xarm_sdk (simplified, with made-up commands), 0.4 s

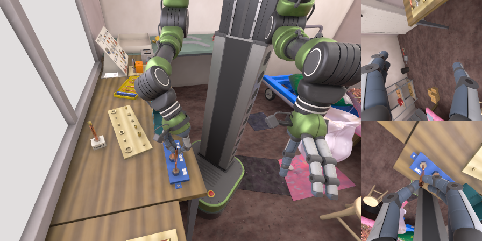R 421 74 157, -3 2 -100, 11 -99 -2, 7, tips 0 -10 146, 12 9 144, -12 19 146. L 379 389 273, 62 35 -70, -61 -35 -71, 126, tips 0 75 145, 12 -74 147, -12 -74 147. Base. Camera 697 317 601, -58 -49 -65, -65 76 1
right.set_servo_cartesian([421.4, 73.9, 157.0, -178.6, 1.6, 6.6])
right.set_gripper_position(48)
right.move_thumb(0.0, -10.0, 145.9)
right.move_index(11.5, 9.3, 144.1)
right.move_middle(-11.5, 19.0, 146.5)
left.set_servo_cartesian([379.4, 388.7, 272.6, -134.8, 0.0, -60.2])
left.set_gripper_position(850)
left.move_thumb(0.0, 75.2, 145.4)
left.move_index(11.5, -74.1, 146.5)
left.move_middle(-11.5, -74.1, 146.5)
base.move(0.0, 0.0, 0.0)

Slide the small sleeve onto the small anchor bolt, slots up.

right.set_servo_cartesian([420.1, 72.1, 105.5, -178.7, 1.7, 6.6])
right.set_gripper_position(0)
right.move_thumb(0.0, -5.6, 144.4)
right.move_index(11.5, 3.7, 141.9)
right.move_middle(-11.5, 18.9, 146.5)
left.set_servo_cartesian([379.7, 388.7, 272.5, -134.8, 0.0, -60.2])
